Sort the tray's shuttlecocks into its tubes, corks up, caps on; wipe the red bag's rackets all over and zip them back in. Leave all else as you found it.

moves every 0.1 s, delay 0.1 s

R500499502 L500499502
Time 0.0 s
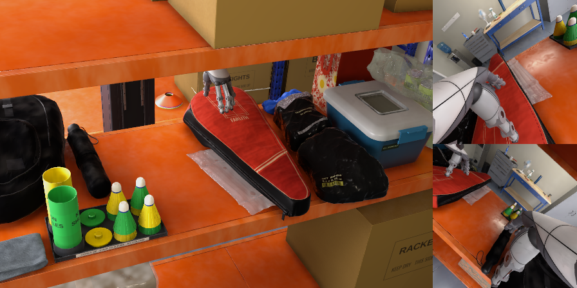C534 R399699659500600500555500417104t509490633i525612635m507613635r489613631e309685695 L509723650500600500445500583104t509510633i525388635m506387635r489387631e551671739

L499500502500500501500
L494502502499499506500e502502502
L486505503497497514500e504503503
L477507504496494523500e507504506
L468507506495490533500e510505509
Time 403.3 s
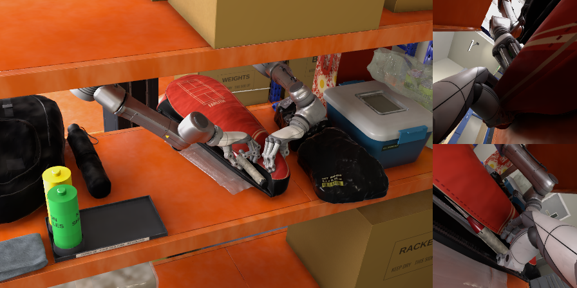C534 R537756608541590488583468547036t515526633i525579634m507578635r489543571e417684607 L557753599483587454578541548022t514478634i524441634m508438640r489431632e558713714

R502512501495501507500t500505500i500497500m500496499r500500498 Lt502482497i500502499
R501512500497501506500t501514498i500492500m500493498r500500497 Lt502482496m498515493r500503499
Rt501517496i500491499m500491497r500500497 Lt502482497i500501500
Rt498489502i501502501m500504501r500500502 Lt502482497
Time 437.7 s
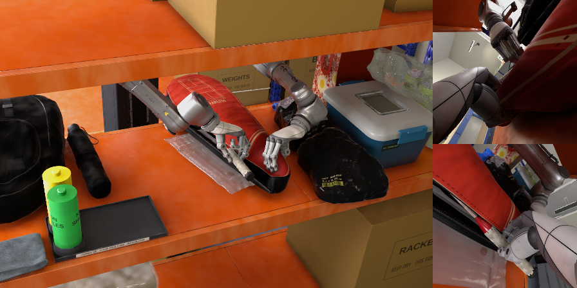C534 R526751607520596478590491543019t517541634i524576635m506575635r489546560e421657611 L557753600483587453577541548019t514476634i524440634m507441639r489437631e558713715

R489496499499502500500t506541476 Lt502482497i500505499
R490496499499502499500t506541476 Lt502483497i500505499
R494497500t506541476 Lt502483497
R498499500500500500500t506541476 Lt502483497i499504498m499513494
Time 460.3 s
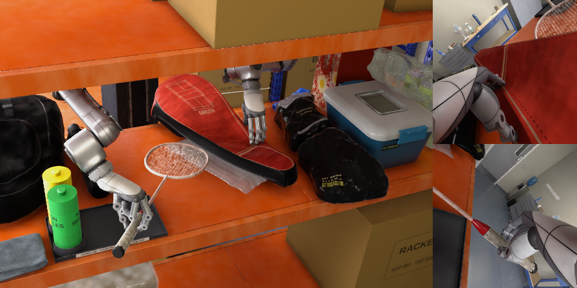C534 R456740510506595469597488481019t517541634i526576635m507576635r489546560e398681608 L542755655501600500477500597104t509510632i525388635m507387634r488386631e582724755

R500499499 L501505503t500497501
R500498502 Li499505502m500502502
hold
Li499506502
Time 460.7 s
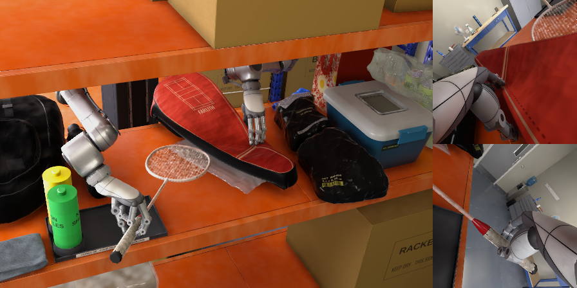C534 R456740507506595469597487481019t517541634i526576635m507576635r489546560e402683608 L542756655501600499477502597104t509508633i525388635m507387635r488386631e582724755

Lm499502501
hold
Li499503501
hold
Li499502500
Lm498501500
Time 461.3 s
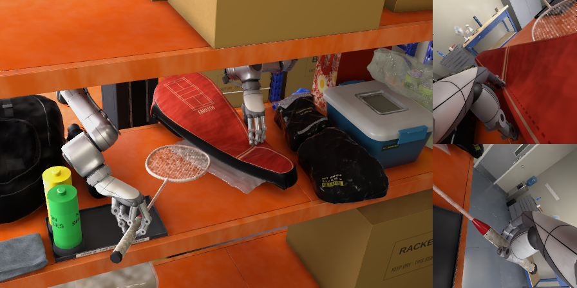C534 R456740507506595469597488481019t517541634i526576635m507576635r489546560e402683608 L542756655501600498477502597103t509508633i524390636m507388635r488386631e582725756

Li500501500
Li500499500
Li500498500m499500501
Li500498499
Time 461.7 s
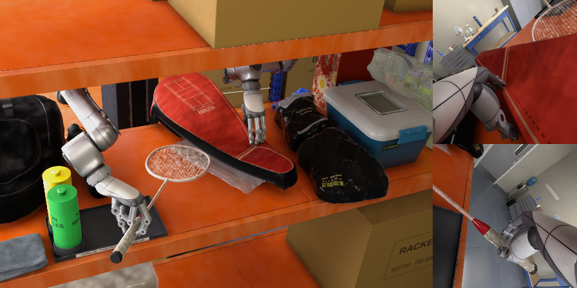C534 R456740507506595469597488481019t517541634i526576635m507576635r489546560e402683608 L542756655501600498477502597103t509508633i524390636m507387635r488386631e582725756

Li500498499
hold
Li501497499
hold
Li501496499
Lm498501500
Li500496498
hold
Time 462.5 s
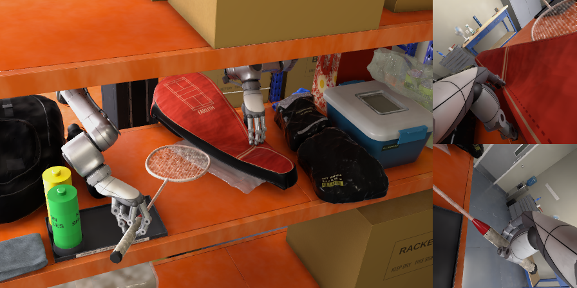C534 R456740507506595469597488481019t517541634i526576635m507576635r489546560e402683608 L542756655501600498478502597104t509507633i525387635m507386635r488386631e582725756

L501503503t500497501i500499500m498504501r501502501
L501494503t500501500i500497499m498500500r501498499
L502482502t499505499i500494497m498496498r500494497
L502474500502500501500t499508496i500490493m498492495r500491495e505478490
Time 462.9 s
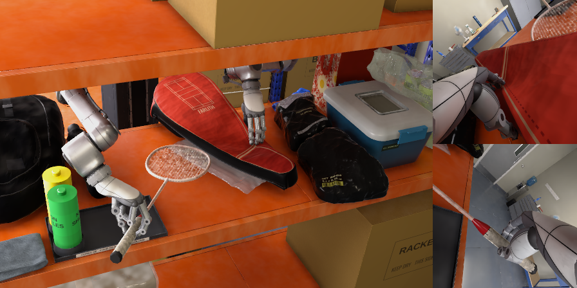C534 R456740507506595469597488481019t517541634i526576635m507576635r489546560e402683608 L542755655501600498478502597104t509507633i525385634m506386634r489387631e582724755

L501470497502502500500t498513494i500486490m499487492r500491494
L502474488501508498500t498516493i500486489m500484489r500491494
L503483479500513497500t498516493m502484487r500491493
L504490473499516497500t499513492i500493494r500491493
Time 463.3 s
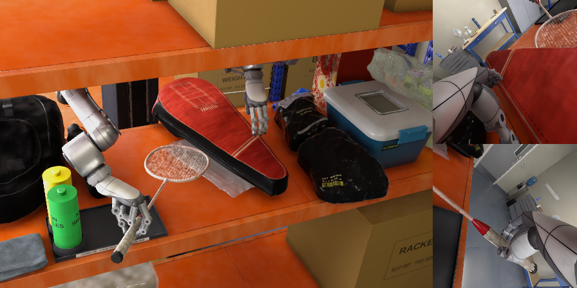C534 R456740507506595469597488481019t517540634i526575635m507576635r489546560e402683608 L542744653502600500482501598104t508521628i525371624m504372626r489375624e584715751

L505495471499518496500t499508493m502495496r500491493
L505498471499518496500m501500500r500493495
L505499471499518496500t500501497r500496497
L505499471498518496500m500501501
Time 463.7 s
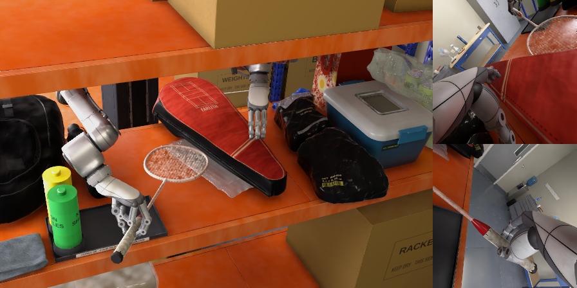C534 R456740507506595469597488481019t517540634i526575635m507576635r489546560e402683608 L544742640507600498507501600104t506534619i525364618m506362617r489364616e582710744

L505499471498518495500t500500499
L505499471498518495500
Rt510543474m498478491 L504498471498518496500
L505498471498517496500
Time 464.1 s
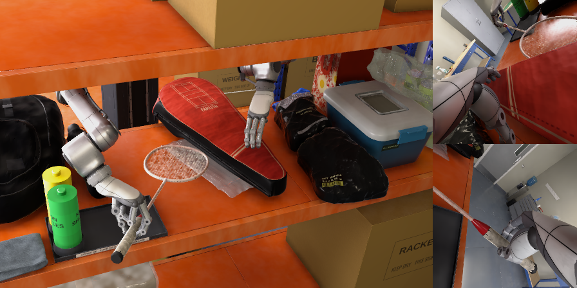C534 R456740507506595469597488481019t517540634i526575635m507576635r489546560e402683608 L546742627513599495534501594104t506534618i525364618m506363618r489363615e578705735

L505499472498517496500
L504499475498516496500
L503498479498513497500
L502498488499508498500
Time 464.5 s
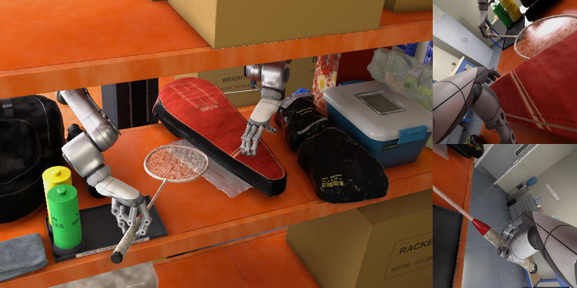C534 R456740507506595469597488481019t517540634i526575635m506576635r489546560e402683608 L547742614516598489556500583104t506534618i525364618m506363618r489363615e572700725

hold
R500497503500501499500
hold
L499500501
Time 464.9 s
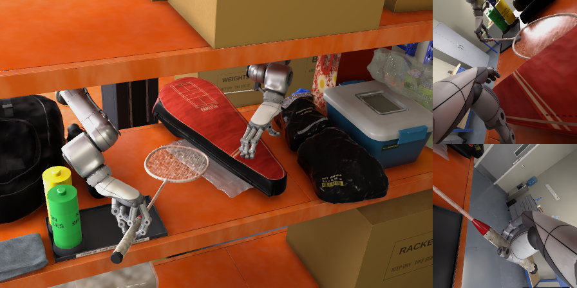C534 R456740507506595469597487481019t517540634i526575635m506576635r489546560e402683608 L548742610517598487562500578104t506534618i525364618m506363618r489363615e570699722

L495503495500503500500
L489506488500506500500
L487511486500507500500
L489517488500506500500
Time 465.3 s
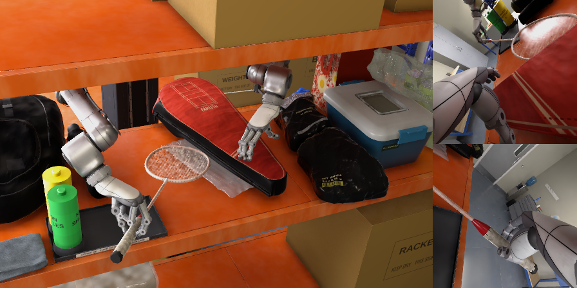C534 R456740507506595469597487481019t517540634i526575635m506576635r489546560e402683608 L545743608516598487565500576104t506534618i525364618m506363618r489363615e567700719

L493521494
L497523499499501500500
L499525502
L500527502e494513498
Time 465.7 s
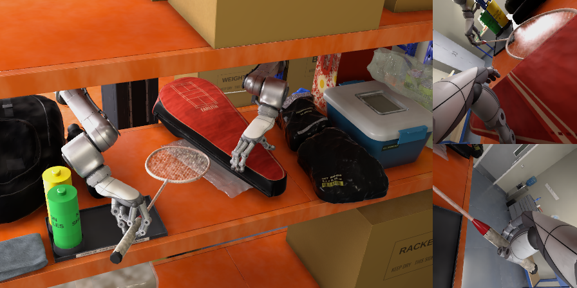C534 R456740507506595469597487481019t517541634i526576636m506576635r489546560e401683608 L542751604515598486569499572104t506536617i525364618m506363618r489363615e562704715

L501528502
L501526502499500501500t500497502
L501518502t500496502
L501509503t500497502i500501501m500501500r500503502
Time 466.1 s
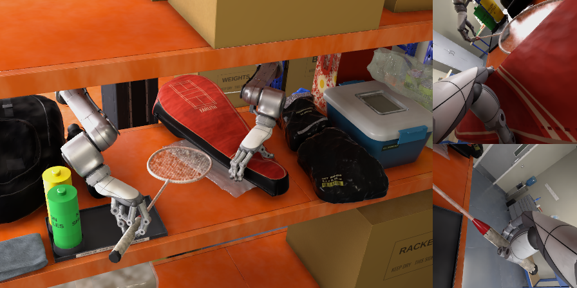C534 R456740507506595469597487481019t517541634i526576636m506576635r489546560e402683608 L542760604517598487570498572104t506537616i525364618m506363618r489363615e560707714

Lt499493505i500503502m500502501r500506505
Lt499489508i500506504m500504502
Lt499486509i500507504m500504502
Lt499486509
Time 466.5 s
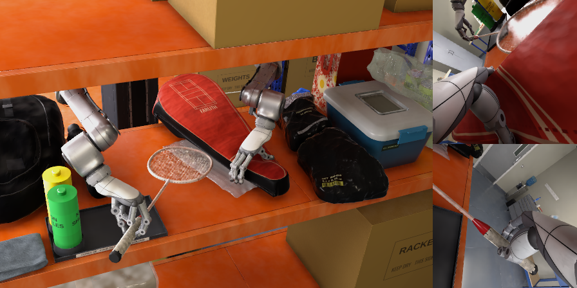C534 R456740507506595469597487481019t517541634i526576636m506576635r489546560e402683608 L542761604518598487570497572104t506538615i525366619m506365619r489368619e560708714

Lt499488508
Lt499490506i500501500r500501501
Lt499488507i500502501
Lt498477513i500509504m500505502
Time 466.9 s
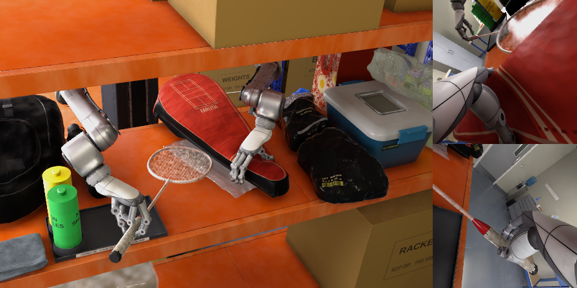C534 R456740507506595469597487481019t517541634i526576636m506576635r489546560e402683608 L542761604518598487570497572104t506536617i525370621m506368620r489369620e560707714

Lt497463517i499517507m500509503
Lt497461516i499518506m500509503r500501501
Lt498461514i500515505m500508503r500503502
Lt497464512i500510504
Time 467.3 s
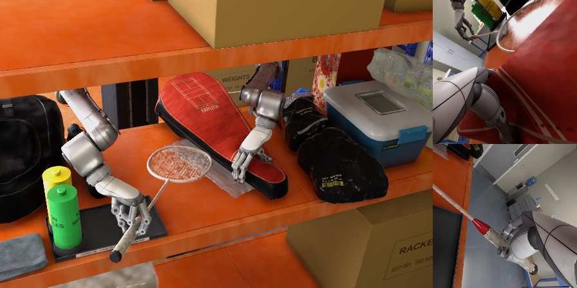C534 R456740507506595469597487481019t517541634i526576636m506576635r489546560e402683608 L542761604518598488569496572104t507525624i524383626m506376623r489370621e560707714

Lt497468507i500508503m500504502r500503502
Lt497467506i500508504m500504503r500503502
Lt498467505i500509504m500504503r500503502
Lt498466504r500503502
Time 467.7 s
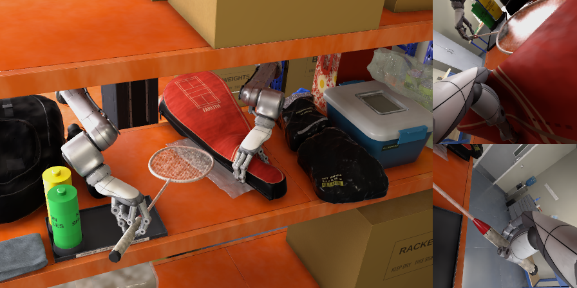C534 R456740507507595469597487481019t517541634i525576636m506576635r489546560e402683608 L542760604519597488569496572104t509512632i524389629m506382626r489374623e559707714

Lt498467504m500502501
Rt508543474i497476492m500479492 Lt498466503i499509502m500502501r500502501
R501498503501500500500t508543474 Lt498466502i499510502m500503501r500502502
R501494508503498499500t508543474 Lt498466502i499510503
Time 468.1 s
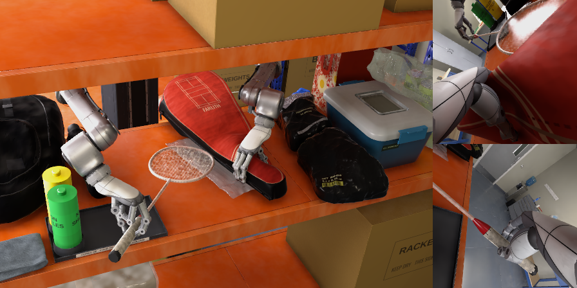C534 R456740507507595469597487481019t517541634i525576636m506576635r489546560e402683608 L542760604519597488569495572104t509508633i524390630m506385628r489377625e559707713

R502490513506497498500t508543474 Lt500462499i499516505m500508504r500504503
R502487516507496497500t508543474 Lt500464498i499516505m500508504r500507504
R502485518508495497500t508543474 L503510505497502504500t501458498i499525507m500516506r500509504
R502486517508496497500t508543474 L504508508497504503500t502458496i499529503m500521503r500510503
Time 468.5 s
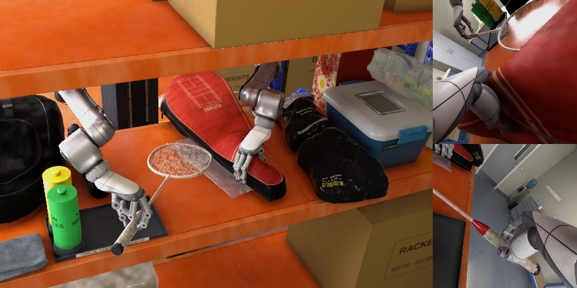C534 R457737511510596475598485484019t517541634i525576636m506576635r489546560e401682608 L542761604518598488569496572090t511497634i524393633m506389631r489381629e559707713

R502488515507497498500t508543474 L504508511497505503500t501466497i499526501r500510501
R502492510t508543475 L505508512497505503500t501475498i500518500m500514500r500510500
R501496505502499499500t508543475 L505508513498505502500t500484500i500509501m500508501r500511500
Rt508543474 L506508514499506502500t500487500i500505500r500502501
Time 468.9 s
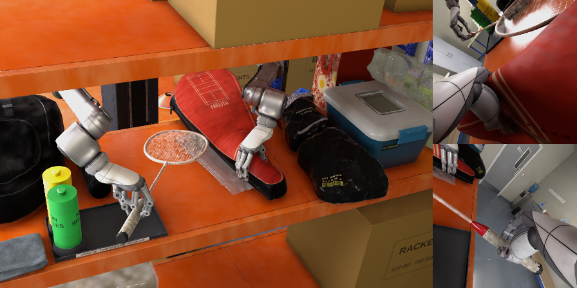C534 R458733517514598484598484487019t517541634i525576636m506576635r489546560e400680608 L543761606516598486573498568083t510499634i525402635m506398635r489394631e562708716

Rt507543475 L505508514499506503500t501488501i500504500m500505500r500503501
Rt507543474 L505507514498506503500t501489501i500503500r500502500
Rt507543475 L505507515499506502500t501490501i500502501m500504500r500501500
Rt507543475 L504507514499505502500t501490502
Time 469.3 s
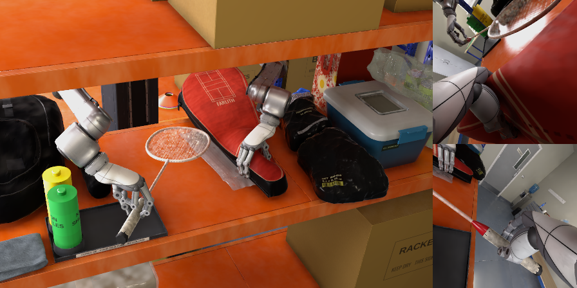C534 R458733517515598484598483487019t517541634i525576636m506575635r489546560e400680608 L545761610515598484578498562090t510505633i524400635m506397635r489394631e565709719

Rt507543475 L504507511499504503500t501491501
Rt507543475 L504508509499503503500i500503500r500501500
Rt507543475 L502508507499503503500t501490501
Rt507543475 Lm500504500
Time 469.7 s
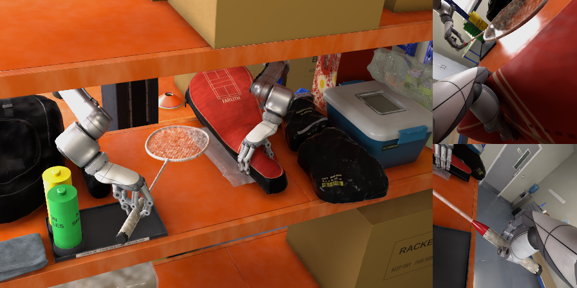C534 R458733517515598484598483487019t517541634i525576636m506575635r489546560e400680608 L546761614515598483582498558093t509507633i524399635m506397635r489393631e567709722

Rt507543475 L501507504
Rt507543475 Lt501491501i500503501
Rt507543475
Rt507543475
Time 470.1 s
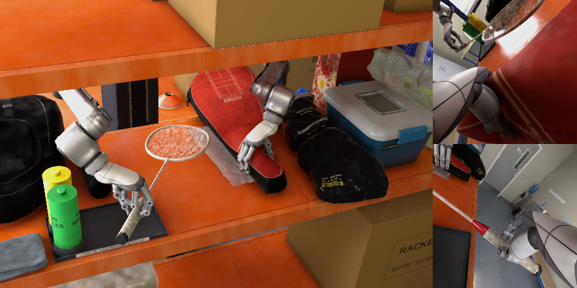C534 R458733517515598484598483487019t517541634i525576636m506575635r489546560e400680608 L546761614514598483582498556093t509507633i524398634m506396635r489393631e567709722

Rt507543475m500480493 Lt501492501
R501499503t506543475
Rt506543475
R501499503t506543475
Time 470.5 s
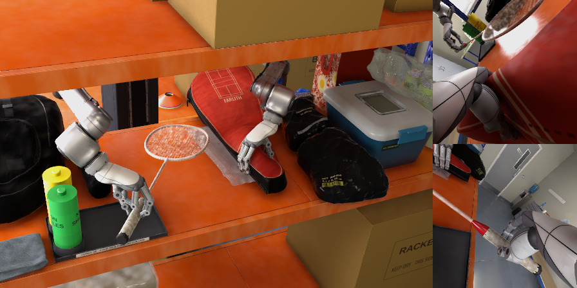C534 R458733517515598484598483487019t517541634i525576636m507576635r489546560e400680608 L546761614514598483582498556094t509507633i524397635m506396635r489393631e567709722

R501498503t506543475
Rt506543475
Rt506543475
R505500508501498500500t506543475 Lt500496501i501500500m500501500r500498499
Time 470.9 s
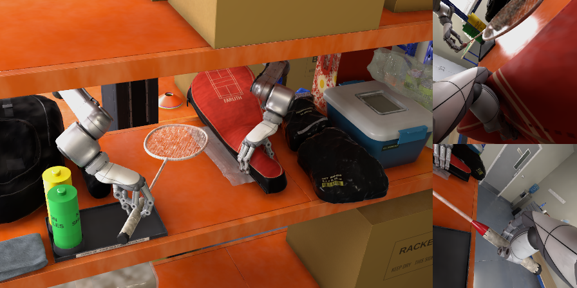C534 R458733517515598484598483487019t517541634i525576636m507576635r489546560e400680608 L546761614514598483582498556094t509507633i524397635m506396635r489393631e567709722

R513503516501494500500t506543475e506500499 Lt498510498i501486495m500488496r500489496
R520506525502490500500t506543475 Lt497522491i500472487m500477490r500479490
R525507531502488500500t506543475 Lt498521488i500472485m500474487r500477487
R527508534502487501500t506543475 Lt499513489i499479486
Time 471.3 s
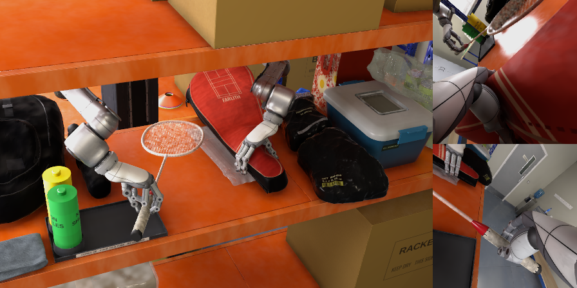C534 R464735524516598487599483497019t517541634i525576636m507576635r489546560e399680608 L546761614514598483583498556104t507528625i525376626m506379628r489377624e567709722

R527507535502486501500t506543475 Lt500506491i500488490m500489492r500490493
R527508535503486500500t506543475e514506497 Lt500503494i500493494
R527508534503486500500t506543475e517507497 Lt501498497r500497498
R528508534503486500500t506543475e518507499 Lt499497502i500502502m500502502r500502502
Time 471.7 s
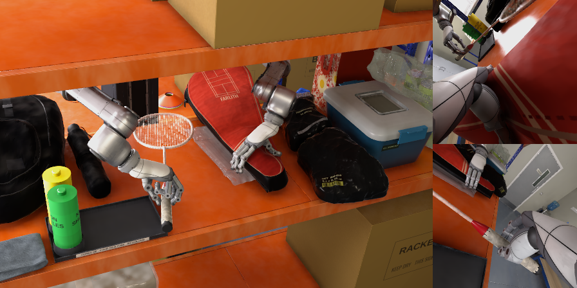C534 R477739537517598493597484517019t517541634i525576636m507576635r489546560e400681608 L546762615513598483583499556104t506537616i525358613m506364618r489364615e567710722

R527509533503486500500t506543475e520508499 Lt499491506i500508505m500505503r500505504
R523511528502488500500t506543475 Lt498485509i499513508m500507504r500505504
R516512520502491500500t506543475 Lt498486509i499509506
R509514513502494501500t506543475 L499497502t499489507r500502502
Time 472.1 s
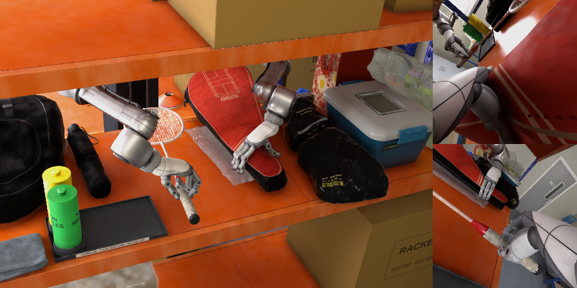C534 R488744549518598498593484534019t517541634i525576636m507576635r489546560e405683607 L546762615513598483583499556104t506533620i525367619m506370622r489368619e567709722

R505513507501495501500t506543475 L499486502t499492504i500502502m500502502r500503503
R503513505501496500500t506543475i498476492 L499477502t499495502i500500501m500501502r500504503
R501513503501497500500t506543475 L499472502t499499500
R500513503501498501500t506543475 L500469502t499500499m500500501
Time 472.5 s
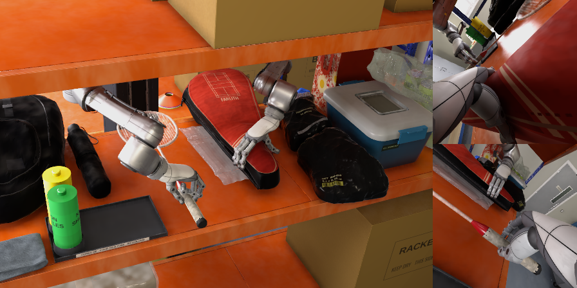C534 R490750551518598501590484540019t517541634i525576636m507576635r489546560e409687607 L546755615512598483583499556104t507528622i525368621m506371624r489371621e568707723

R500513503500497501500t506543474 L500467501t499500499i500500501
R500514502t506543474 L500469502r500502502
R500514502500498501500t506543475 L499472502t499506496i500496497m500492494r500491493e500484495
R499514502t506543475 L500480502i500496497r500492493e500486496
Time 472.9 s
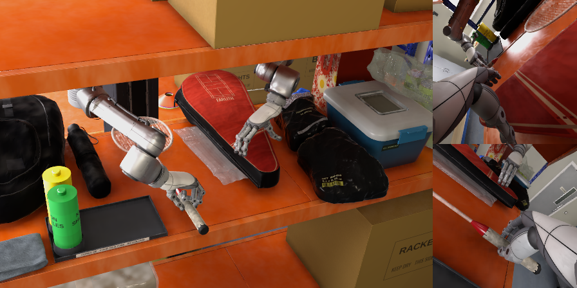C534 R490757551517599501589484543019t517541634i525576636m507576635r489546560e412691607 L546743615512598482583500556104t507529621i525368621m506371624r489373623e570701722

R499513502t505543475e516508500 L500490502r500492493
R500509502t505543474
Rt505543475
Rt505543475
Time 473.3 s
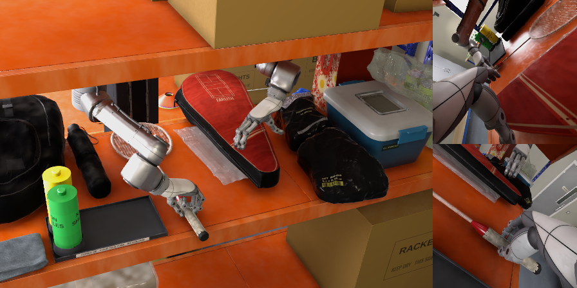C534 R490762551516599502588485544019t517541634i525576636m507576635r489546560e415694607 L546739615512598483583500556104t506534618i525364618m506364619r489363615e571697722

Rt505543475
R499499502t505543474
R499499502501499500500t505543474
Rt505543474
Rt505543475
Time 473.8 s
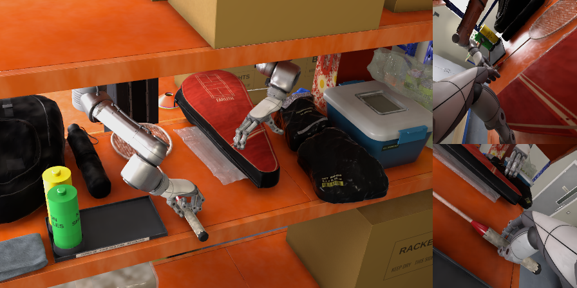C534 R490762551516599502588484544019t517541634i525576636m507576635r489546560e415694607 L546739615512598483583500556104t506534618i525364618m506364619r489363615e570697722

Rt505543475
Rt505543474
Rt505543474
R499497503t505543474
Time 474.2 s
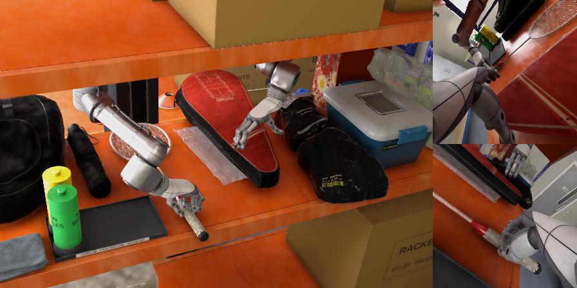C534 R490762551516599502588484545019t517541634i525576636m507576635r489546560e416694607 L546739615512598483583500556104t506534618i525364618m506364619r489363615e570697722

Rt505543475
Rt505543475
Rt505543474
Rt505543474
R500498502500500500500t504534483i498482495m499485495
R500500502t501512496i499494499m500494499
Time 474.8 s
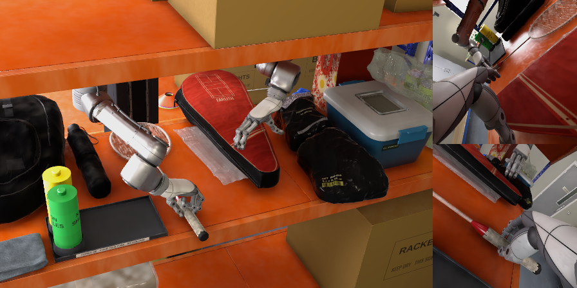C534 R490762551517599502588484545019t517541634i525576636m507576635r489546560e415694607 L546739615512598483583500556104t506534618i525364618m506364619r489363615e570697722

R499501502t500499500i500501500m500500501
Rm500501500
Ri500501500
R500498503t500500499m500501499
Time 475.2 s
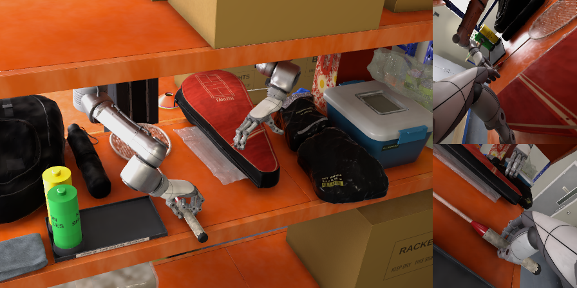C534 R490763551517599502588484545024t516538634i525578636m507578636r489546560e416695607 L546739615512598483583500556104t506534618i525364618m506364619r489363615e570697722

Rt500498500i500503500m500502500
Rt499492500i500506500m500507500r500499503
R500496502t497484500i500509499m500509500r500499506
R500485502t497484500m500508500r500499507
R500472502t498490500i500503500m500503500r500499506
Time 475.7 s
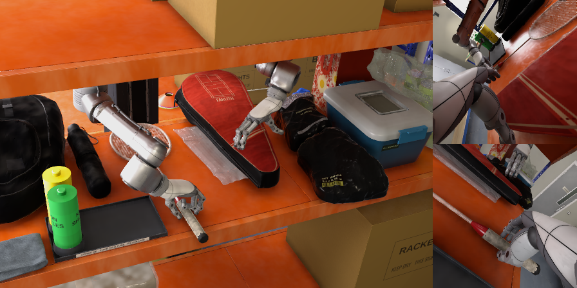C534 R490762551516599502588484545038t515530634i525584636m507584635r489545563e416695607 L546739615512598483583500556104t506534618i525364618m506364619r489363615e570697722

R499461503499501500500i500499500m500499500r500499505
R498455502500503500500i500498500r500499504
R494456500500508500500i500497500m500498500e487475499
R491459498501513500500i500497500m500498500r500499501
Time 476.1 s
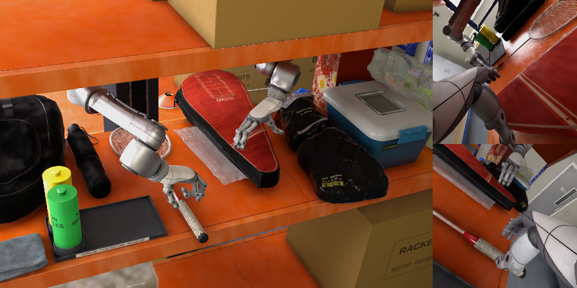C534 R490748551516599502589485543050t514520634i525586635m507586635r489544570e411688607 L546739615512598483583500556104t506534618i525364618m506364619r489363615e570697722

R489467497501516500500i500497500m500497500
R488475496501517501500m500497500
R488480496501518500500i500498500
R488481496501519500500i500499500
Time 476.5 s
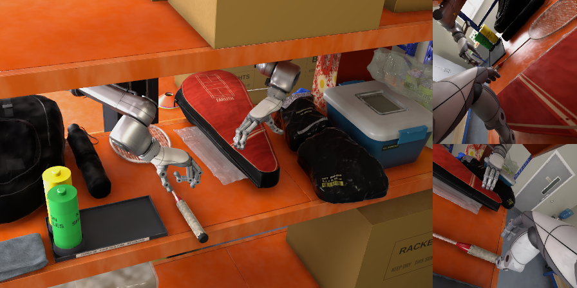C534 R485734549516599499596485523047t514520634i525583635m507583635r489543571e400677608 L546739615512598483583500556104t506534618i525364618m506364619r489363615e570697722

R487482496501519500500m500499500
R488481496500518500500
R488481496500518501500
R488481496501519501500e487483507
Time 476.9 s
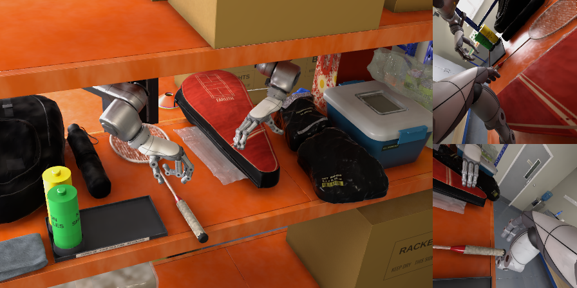C534 R480727547515599496599485495046t514520634i525582635m507582635r489543571e389671612 L546739615512598483583500556104t506534618i525364618m506364619r489363615e570697722

R488482496501519500500e489484506
R488481496501519500500
R488482496501518501500
R489481496500518501500
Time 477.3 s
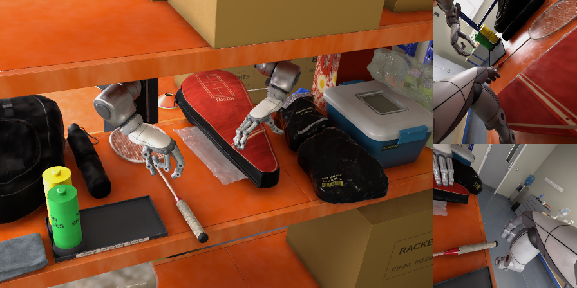C534 R475720544513599494594486468046t514520634i525582635m507582635r489543571e382663615 L546739615512598483583500556104t506534618i525364618m506364619r489363615e570697722

R489482496500519500500
R488481495500519500500
R488481495501519501500
R489482496501519501500
